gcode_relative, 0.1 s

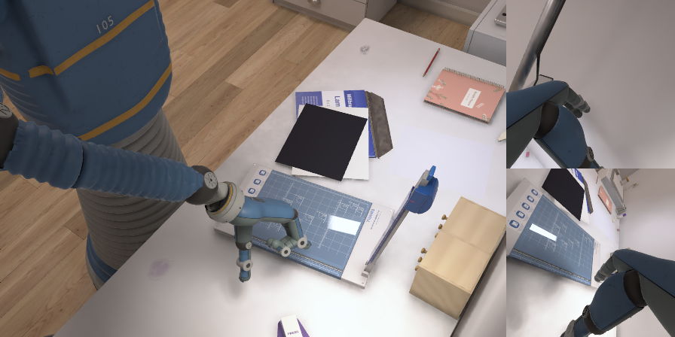R 738 -135 147, 41 -25 -88, 30 94 -13, 94, tips 50 0 201, 27 171 196, 10 71 130, -19 65 120. L 753 392 813, 65 -63 -42, -71 -70 -6, 154, tips 26 17 196, 37 -167 198, 7 -168 200, -22 -169 194. Camera 1138 -640 1275, -42 48 -77, 80 60 -6

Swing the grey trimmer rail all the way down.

T1 G91 G1 X0.0 Y0.0 Z0.0 A0.0 B0.0 C0.0 S107.9
T1 M100 (thumb) -4.9 -2.0 -1.6
T1 M100 (middle) 0.0 0.3 -3.2
T1 M100 (ring) -0.1 0.5 -2.8
